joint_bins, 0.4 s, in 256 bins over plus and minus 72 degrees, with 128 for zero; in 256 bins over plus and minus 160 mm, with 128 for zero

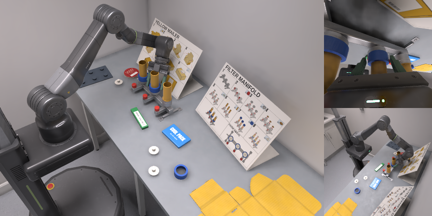R joints -12 65 58 -12 92 -17, 596 4 94, -51 -32 -80, 54 -84 0, 70. Torso joints 490. Base. Camera -38 -951 1087, 41 57 -71, 82 -58 0

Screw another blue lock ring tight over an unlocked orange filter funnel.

128 128 128 128 128 128 125 128 128 128 128
